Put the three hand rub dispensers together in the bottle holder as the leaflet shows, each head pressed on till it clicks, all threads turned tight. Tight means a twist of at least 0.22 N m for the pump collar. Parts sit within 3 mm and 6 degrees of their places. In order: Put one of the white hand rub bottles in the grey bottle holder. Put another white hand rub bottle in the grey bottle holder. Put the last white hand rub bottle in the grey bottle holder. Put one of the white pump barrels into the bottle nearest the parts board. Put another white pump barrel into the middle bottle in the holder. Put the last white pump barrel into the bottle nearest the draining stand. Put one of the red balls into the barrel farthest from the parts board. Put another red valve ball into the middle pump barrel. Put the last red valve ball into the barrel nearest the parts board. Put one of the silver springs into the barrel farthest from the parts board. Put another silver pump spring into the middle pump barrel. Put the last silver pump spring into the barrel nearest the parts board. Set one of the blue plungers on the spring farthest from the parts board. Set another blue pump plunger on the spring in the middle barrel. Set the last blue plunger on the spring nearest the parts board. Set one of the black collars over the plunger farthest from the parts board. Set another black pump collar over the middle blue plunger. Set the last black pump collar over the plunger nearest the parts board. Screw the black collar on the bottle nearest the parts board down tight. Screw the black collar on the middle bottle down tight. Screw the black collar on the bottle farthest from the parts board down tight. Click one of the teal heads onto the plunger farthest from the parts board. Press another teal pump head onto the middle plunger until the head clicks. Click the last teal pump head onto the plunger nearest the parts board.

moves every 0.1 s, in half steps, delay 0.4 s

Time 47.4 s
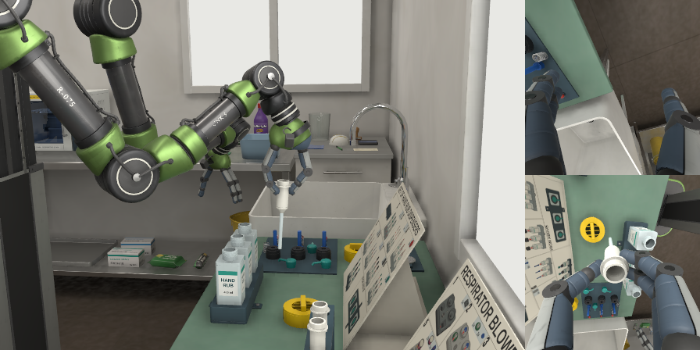C512 R504570556487599499401487496017t500483645i512517647m488517646e428552515 L459608689500600500418500558126t500575645i512426647m488426647e418565613

R455496642502482505500
R462498621500486504500
R469500596
R478502562
R485502537
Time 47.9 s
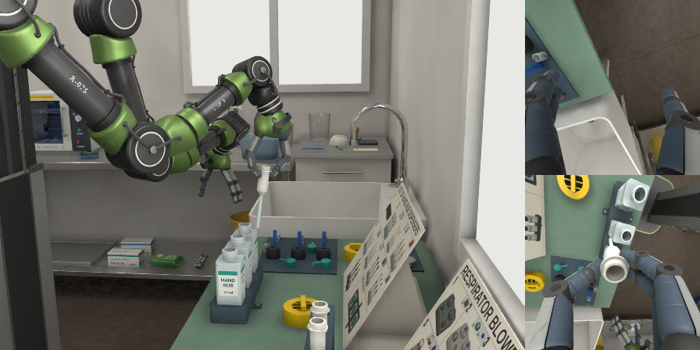C512 R494569591481598495404480479018t500482645i512517647m488517646e430542533 L459608689500600500418500558126t500575645i512426647m488426647e418565613

R492500516
hold
hold
hold
R496510498499500502500
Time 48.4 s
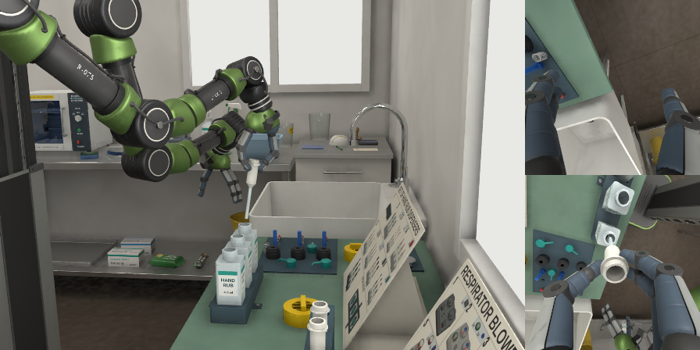C512 R488569611479598493406478473017t500483645i512517647m488517647e430533544 L459608689500600500418500558126t500575645i512426647m488426647e418565613

R495528496498498504500
R491558496497498505500
R485582493
R481596493
R479594493
